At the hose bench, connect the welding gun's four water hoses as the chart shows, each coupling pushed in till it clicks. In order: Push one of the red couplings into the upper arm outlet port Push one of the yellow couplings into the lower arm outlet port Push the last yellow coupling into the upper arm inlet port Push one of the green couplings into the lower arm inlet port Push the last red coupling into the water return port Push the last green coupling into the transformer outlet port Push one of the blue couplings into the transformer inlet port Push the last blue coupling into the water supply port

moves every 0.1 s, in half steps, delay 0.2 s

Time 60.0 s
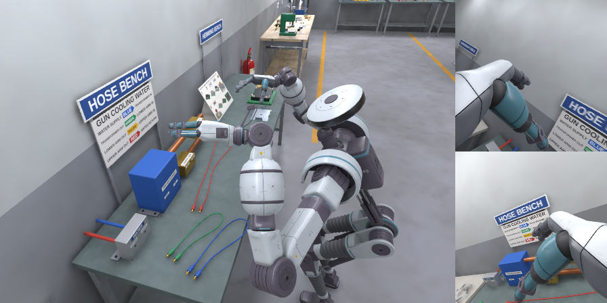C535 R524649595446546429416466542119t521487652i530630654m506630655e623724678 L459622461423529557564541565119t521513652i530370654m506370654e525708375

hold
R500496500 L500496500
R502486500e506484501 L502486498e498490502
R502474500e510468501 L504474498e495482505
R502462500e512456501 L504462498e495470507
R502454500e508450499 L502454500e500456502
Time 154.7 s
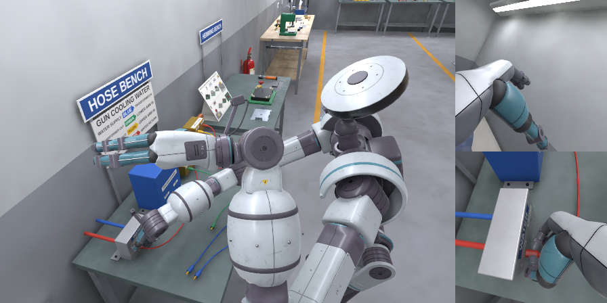C535 R392756438436573477533554577002t523542632i527573635m509556578e508696493 L447577365413528540549541577119t521514652i530370654m506370654e518674306

R498500502e502506496
R500500500e502510496
R502498500e502508498
Re500504500
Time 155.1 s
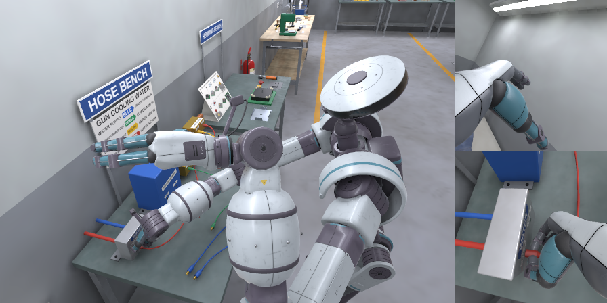C535 R392756438436573477533554577002t523542633i527572635m509556578e508697493 L447578365413528540549541577119t521514652i530370654m506370654e518674306

hold
hold
hold
Rt502510495i502489495
R500498502t500499500i500499500
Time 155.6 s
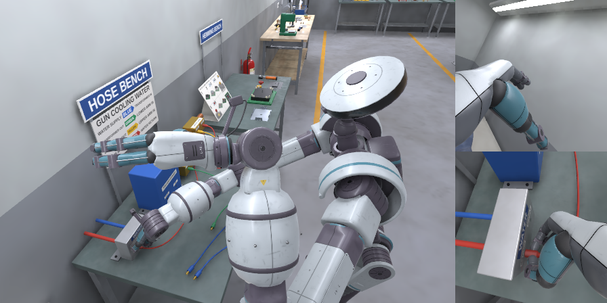C535 R392756438436573477533554578002t523542633i527572635m509556578e509698493 L446578365413528540549541577119t521514652i530370654m506370654e518674306

Ri500501500
R500498500
R506486499t500500499i500500499
R516472495t500499499i500500499e503510510
R531458489t500495500i499504499m500500501e509522513
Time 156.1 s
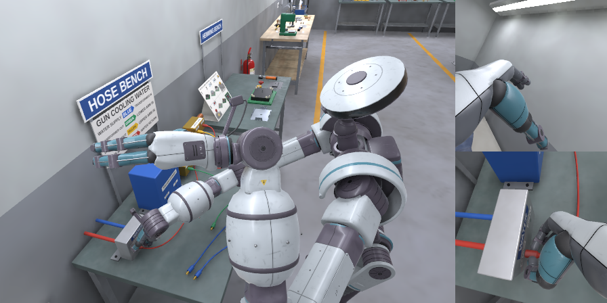C535 R393754439436573477533554578006t523540633i526576636m509556578e508698494 L446578365413528540549541577119t521514652i530370654m506370654e518674306

R544448482t501493500i500507498m500499507e513530511
R552444480t501495501e515532509
R556448483i500504500m500500507e516534505
R552456484t500500501m500500507e516530501
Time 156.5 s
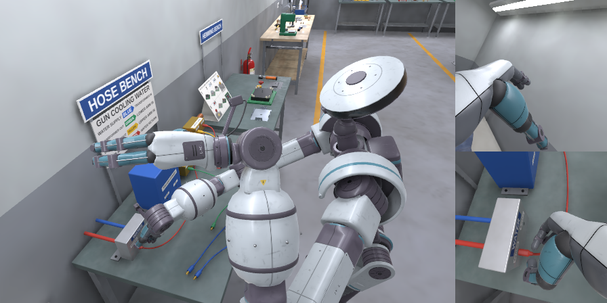C535 R402743435436573476532554578015t524534633i526583635m509555584e511704497 L447578365413528540549541577119t521514652i530370654m506370654e518674306

R543466488m500500507e512522497
R523478492e506510497
Rm500500503
R500500500
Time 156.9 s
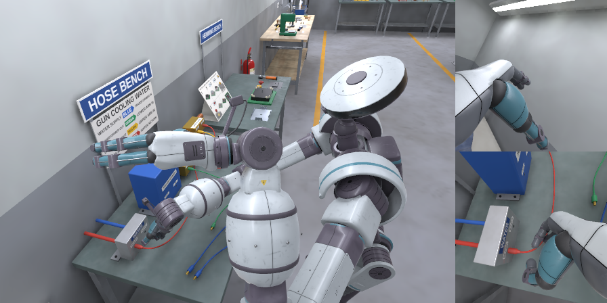C535 R409737433436573476532554578015t524534634i526583635m509555592e514708498 L447578365413528540549541577119t521514652i530370654m506370654e518674306

Ri500499500
R502500502
R511500509502492498500e498498526
R523498518506484499500e495492556
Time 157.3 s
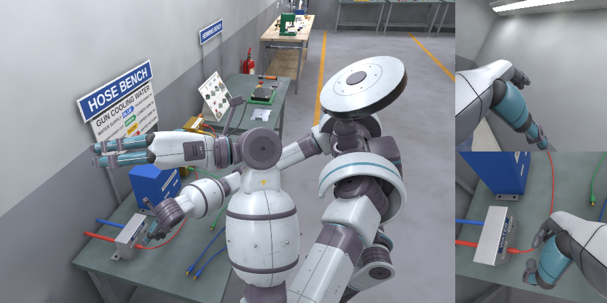C535 R410737433436573476532553578014t524534634i526582635m509555593e514708497 L446578365413528540549541577119t521514652i530370654m506370654e518674306

R532496529510474501500e495486582
R539498537512468499500e500484594
R545500540512464499500e510498591
R547498538512464499500e521512582
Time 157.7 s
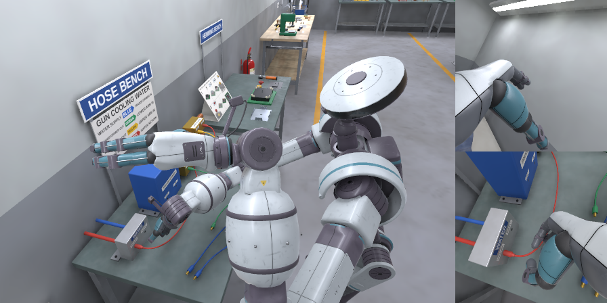C535 R416736438440575471519548586014t524534634i526582635m509555593e513706513 L446578365413528540549541577119t521514652i530370654m506370654e518674306

R547500538512464499500
R545496538512464501500
R545498540512464503500
R545498540512464505500
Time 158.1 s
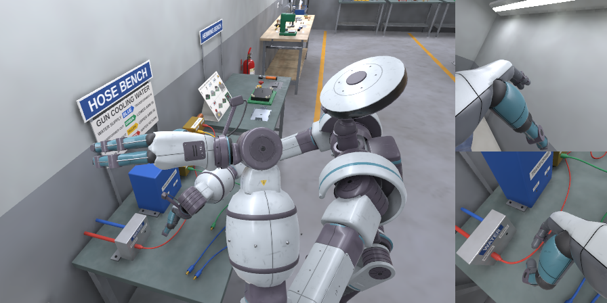C535 R426736446448577464495540592014t524534634i526582635m509555593e517708530 L447578365413528540549541577119t521514652i530370654m506370654e518674306

R543496540512464505500e527488587
R543498538512464505500e529484587
R543498538509464507500e535484587
R545498538509464507500
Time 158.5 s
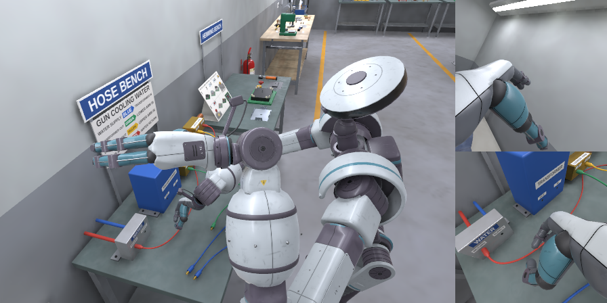C535 R436735454455578458469531590014t524534634i526582635m509555593e523706548 L447578365413528540549541577119t521514652i530370654m506370654e518674306

R545496538507464509500
R545498538507464509500
R545498538507464509500e553480583
R543498538507464511500e555476583
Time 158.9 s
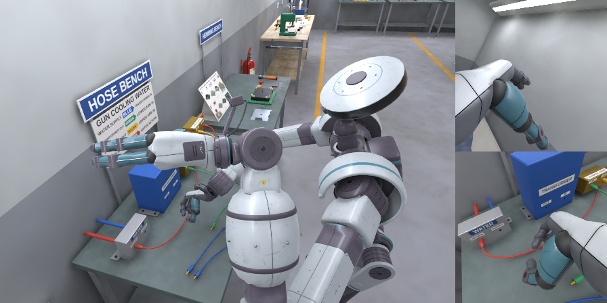C535 R447734463462579452442521579014t524534634i526582635m509555593e532704565 L447578365413528540549541577119t521514652i530370654m506370654e518674306

R543498538505464510500e561476582
R545504540503464510500e569480580
R549512542503464512500e579482579
R552530545503464512500
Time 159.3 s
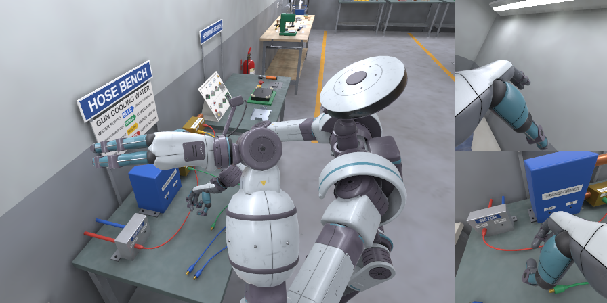C535 R455734469468579447424513564014t524534634i526582635m509555593e545699582 L447578365413528540549541577119t521514652i530370654m506370654e518674306

R556550547501466510500
R556566549499470510500
R551570542499476508500e588502548
R543568536499482506500e569502534
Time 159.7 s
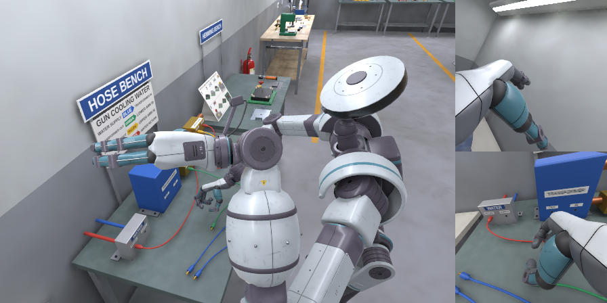C535 R467743479475578442410504544014t524534634i526582635m509555593e564698597 L447578365413528540549541577119t521514652i530370654m506370654e518674306

R532558527498486504500e552504523
R524550520498490502500e541508516
R513526511e521504508
hold
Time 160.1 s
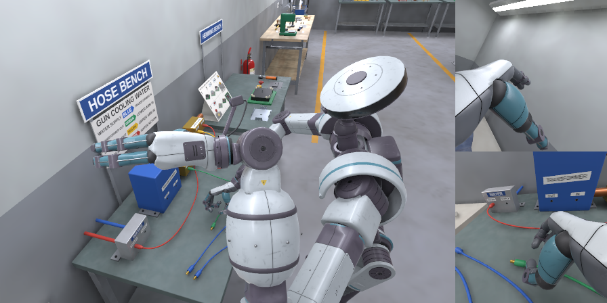C535 R475756485479577439406501534014t524534634i526582635m509555593e576699602 L447578365413528540549541577119t521514652i530370654m506370654e518674306

hold
hold
R493508485
R486516471
R483520462502500502500
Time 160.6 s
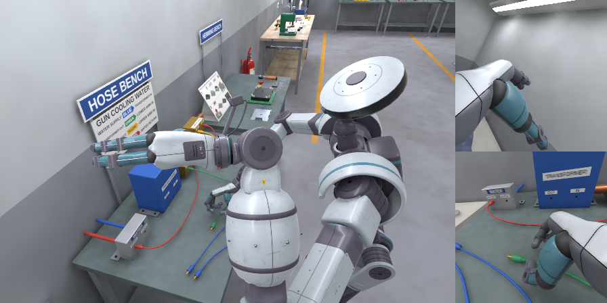C535 R475757485479576439406501534014t524534634i526582635m509555593e576700602 L447578365413528540549541577119t521514652i530370654m506370654e518674306

R483522462
R487526467e474522474
R490528475500498500500e480518478
R493528485e491518485
